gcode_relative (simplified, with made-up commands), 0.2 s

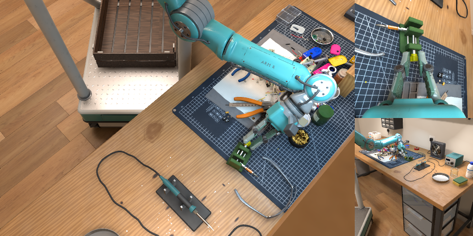R 789 448 31, 39 -68 -62, -47 -73 50, 16. Camera 1132 247 858, -45 -1 -89, -1 100 -1

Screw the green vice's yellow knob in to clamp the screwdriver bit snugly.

G91 G1 X-0.2 Y-1.5 Z0.8 A6.8 B-4.9 C-0.3 S10.4
